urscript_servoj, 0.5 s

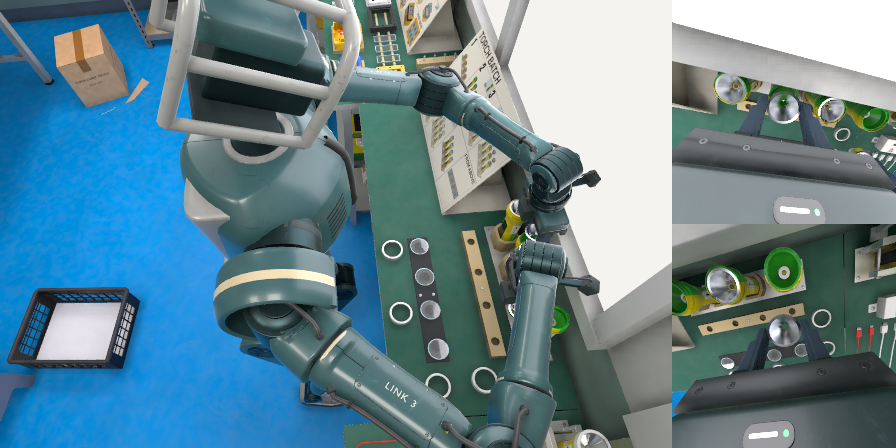R joints 88 44 -97 109 -103 79 -113, 463 -164 201, 17 1 -99, 1 -100 -1, 45. L joints 73 8 -73 75 61 -95 62, 537 -5 209, 18 0 -98, 0 -100 0, 45. Torso joints 459. Base. Camera 147 -432 1007, -3 52 -86, 100 -5 -7
servoj([1.5370, 0.7633, -1.6858, 1.9038, -1.7914, 1.3732, -1.9772]) # right
rq_move(151) # right
servoj([1.2791, 0.1314, -1.2665, 1.3035, 1.0608, -1.6547, 1.0776]) # left
rq_move(151) # left
set_torso([0.459])
set_base([0.000, 0.000, 0.0000])

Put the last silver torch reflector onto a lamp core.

servoj([1.5392, 0.6702, -1.6544, 1.5940, -1.7344, 1.3614, -2.1998]) # right
rq_move(160) # right
rq_move(158) # left
set_base([0.000, 0.000, -0.0001])
